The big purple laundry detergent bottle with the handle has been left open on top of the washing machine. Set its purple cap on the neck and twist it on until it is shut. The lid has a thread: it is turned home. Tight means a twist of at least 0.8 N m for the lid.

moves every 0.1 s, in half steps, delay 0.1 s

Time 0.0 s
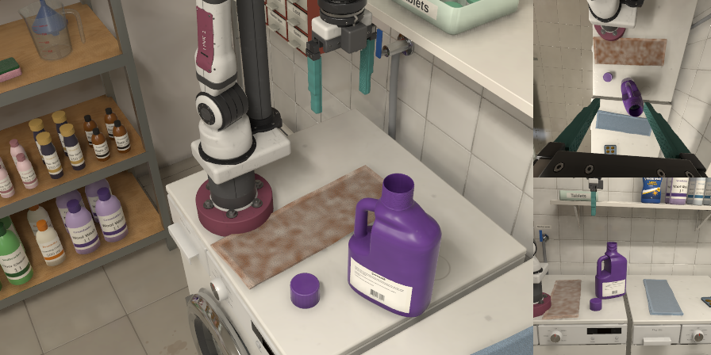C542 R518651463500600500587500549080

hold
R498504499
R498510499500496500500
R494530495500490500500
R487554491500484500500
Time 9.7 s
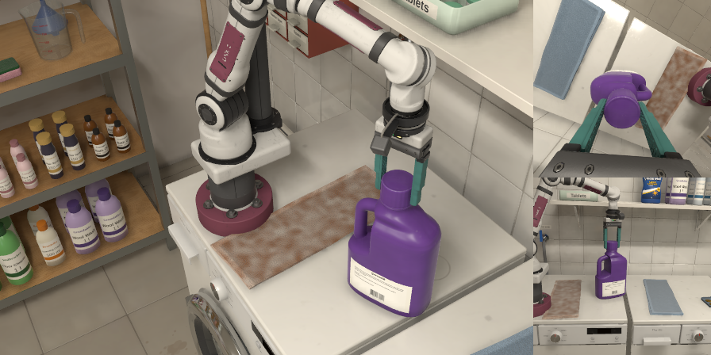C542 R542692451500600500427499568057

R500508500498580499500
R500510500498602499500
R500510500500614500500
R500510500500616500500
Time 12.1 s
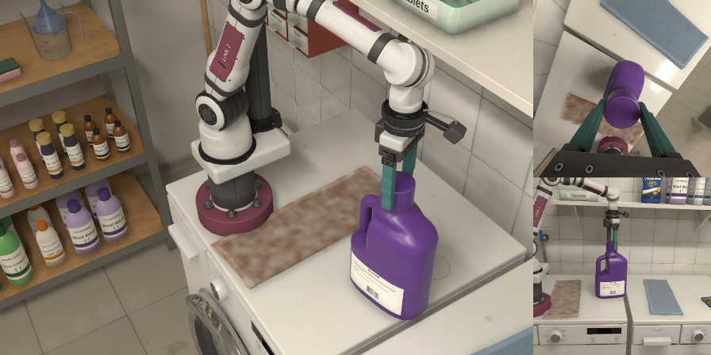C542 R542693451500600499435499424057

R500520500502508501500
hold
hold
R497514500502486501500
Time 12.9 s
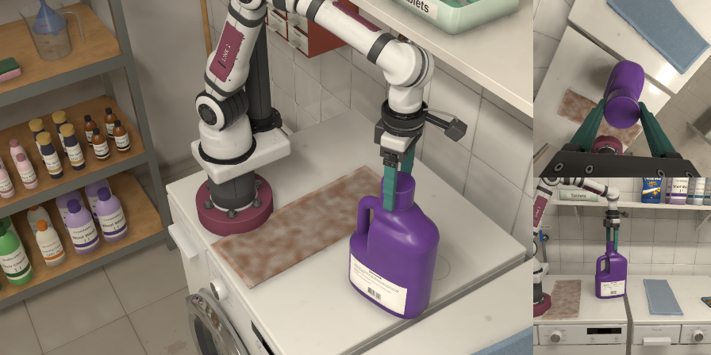C542 R542693451500600500460500408057

R499514502500420500500
R499518502502434501500
R497520500502460501500
R497520500502518501500
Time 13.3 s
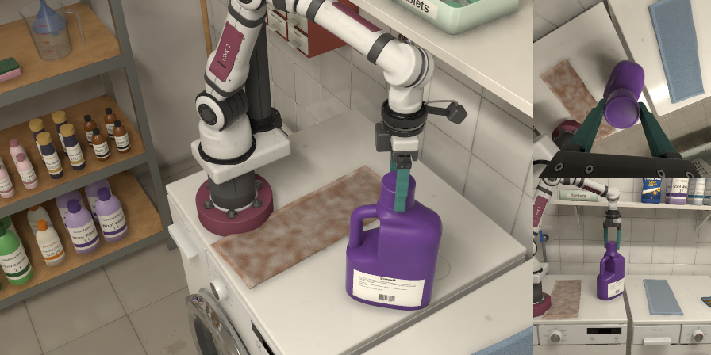C542 R542693451500600500502500400057

R499520502502568501500
R499520502502562501500
R499520502502536501500
R497520500502554501500
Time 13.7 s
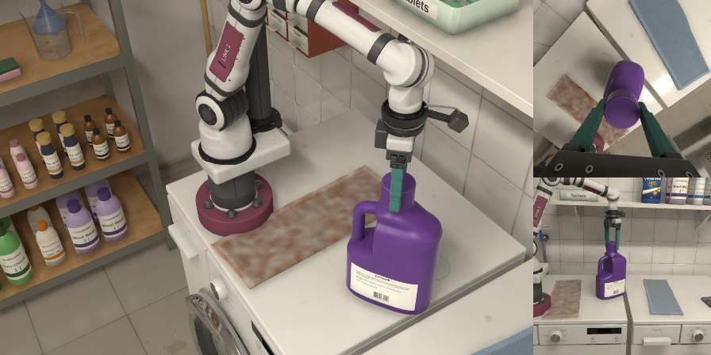C542 R542693451500600500471500404057

R497520500502586501500
R499520502502568501500
hold
R499520502502508501500
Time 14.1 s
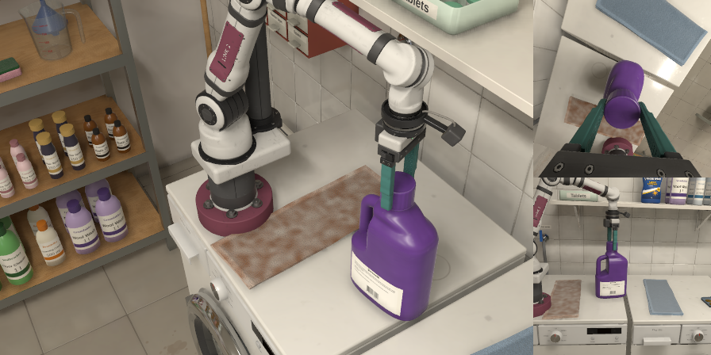C542 R542693451500600499435500424057

hold
hold
R499510502
R497502503502502501524
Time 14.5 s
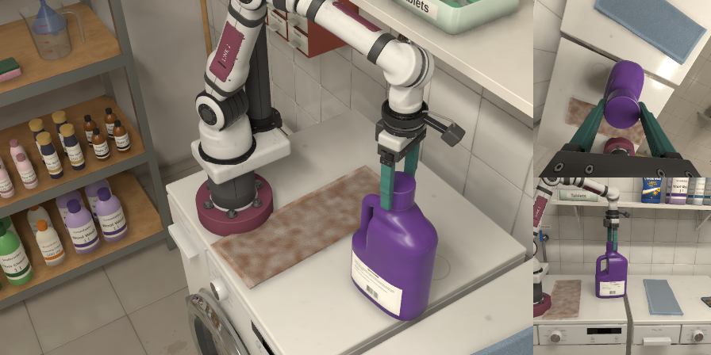C542 R542693451500600499434500425057

hold
R499500502
hold
hold
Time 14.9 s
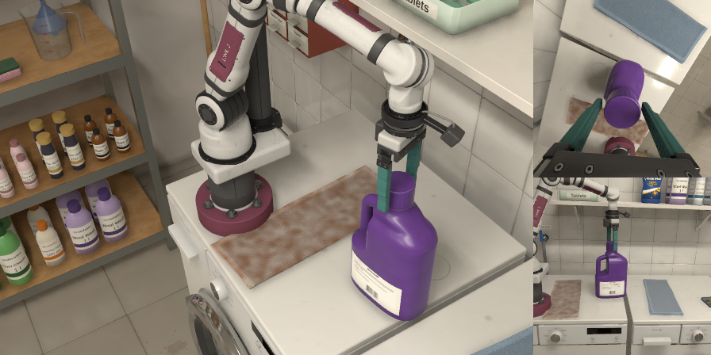C542 R542693451500600500433500426079

hold
hold
R500490500
R500478500
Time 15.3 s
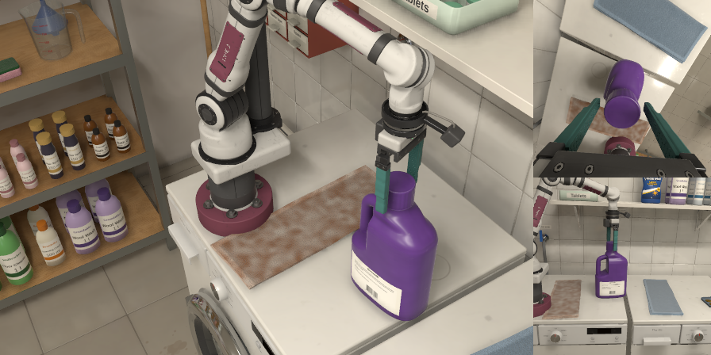C542 R542692451500600500433500426080

R499454502
R496436502
R489428506
R483430514
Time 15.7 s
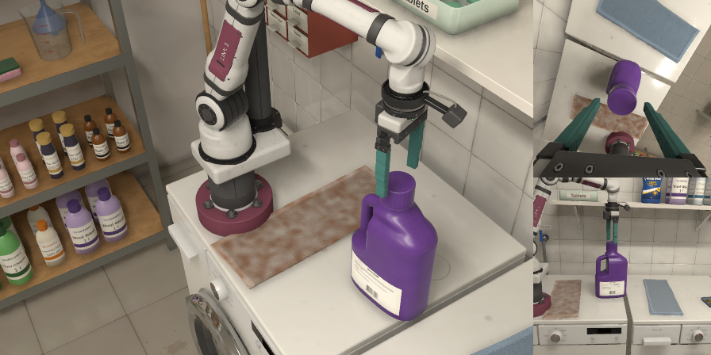C542 R540680452500600500433500426080

R476438521
R472450523
R476470519
R485486511
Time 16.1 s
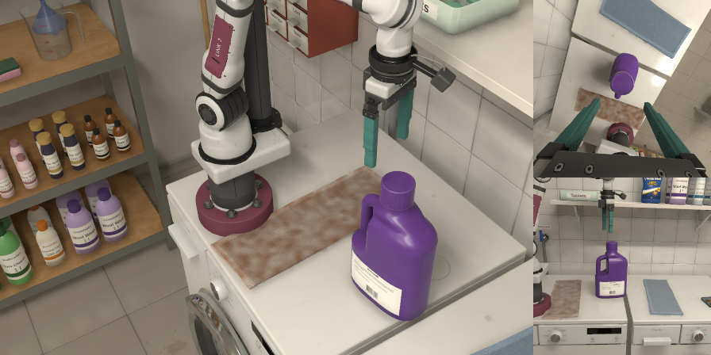C542 R536670456500600500433500426080

hold
hold
R500500500
hold
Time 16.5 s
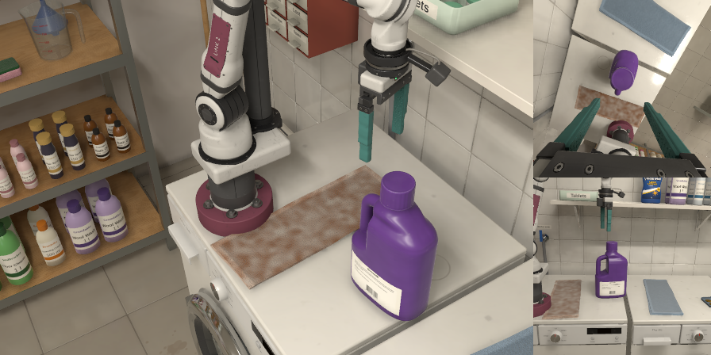C542 R535669457500600500433500426080

hold
hold
hold
hold
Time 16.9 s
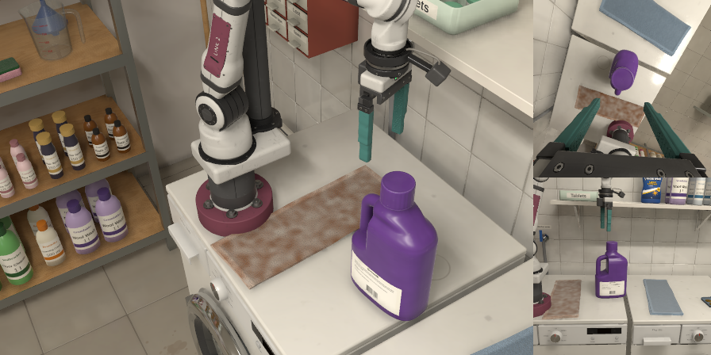C542 R535669457500600500433500426080

hold
hold
hold
hold
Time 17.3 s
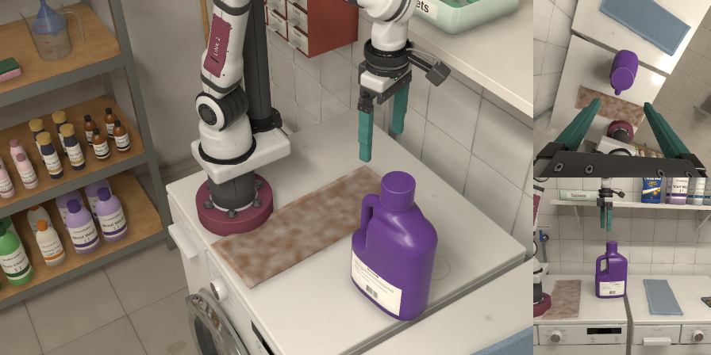C542 R535669457500600500433500426080

hold
hold
hold
hold
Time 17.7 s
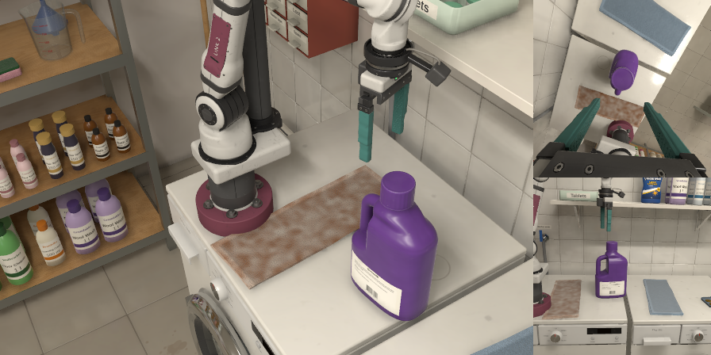C542 R535669457500600500433500426080

done
